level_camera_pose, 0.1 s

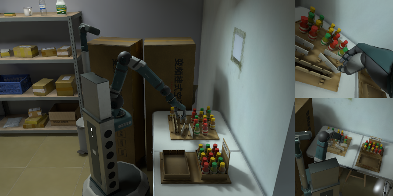R 221 916 1685, -2 100 4, 98 3 -21, 12, tips 15 33 124, 21 61 125, 4 60 125. Base. Camera 1063, -1 41 91, 100 2 0
R555729671498600504598503479012t500500500i500500500m500500500 B500500500

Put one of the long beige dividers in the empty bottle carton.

Rt501500500 B497500549
